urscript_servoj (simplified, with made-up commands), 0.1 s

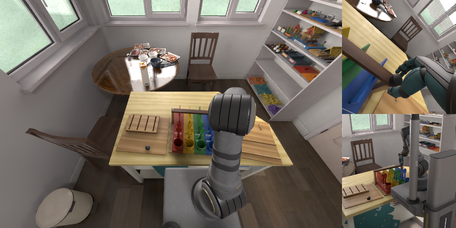R joints -22 24 -48 116 -111 -24 114, 498 -140 170, -1 1 -100, 98 -20 -1, 38, tips 12 14 104, 18 64 105, 3 64 105. Torso joints 585. Base. Head 0 52. Camera 15 158 751, 62 0 -78, 0 -100 0
servoj([-0.3760, 0.4236, -0.8463, 2.0253, -1.9299, -0.4119, 1.9813])
rq_move(136)
set_thumb([0.012, 0.014, 0.104])
set_index([0.018, 0.064, 0.105])
set_middle([0.003, 0.064, 0.105])
set_torso([0.585])
set_base([0.000, 0.000, 0.0000])
set_head([0.0020, 0.8992])

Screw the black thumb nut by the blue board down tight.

servoj([-0.2154, 0.4256, -0.7515, 1.9811, -1.8721, -0.5871, 1.6590])
rq_move(134)
set_index([0.017, 0.064, 0.105])
